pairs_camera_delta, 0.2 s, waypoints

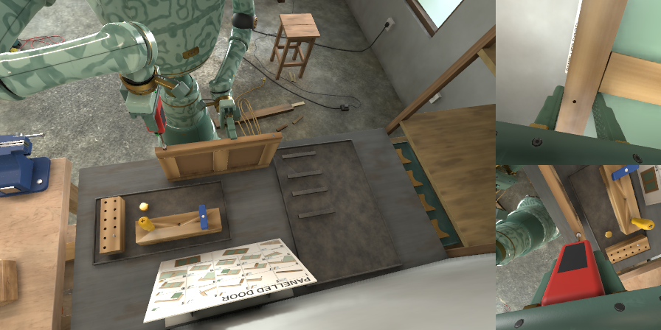R -228 -115 636, -11 42 90, -2 90 -43, 42. L -49 -83 843, 23 90 -37, -12 40 91, 39. Base. Camera 961, 11 -42 -90

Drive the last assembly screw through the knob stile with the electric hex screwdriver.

R: position x=-1 y=+4 z=+7 rotation rx=+0.1 ry=+0.1 rz=-0.1 grip=-9 | L: position x=+0 y=+0 z=-1 rotation rx=-0.5 ry=+0.1 rz=+0.0 grip=-10 | base forward=+0 left=+0 turn_left=+0.0
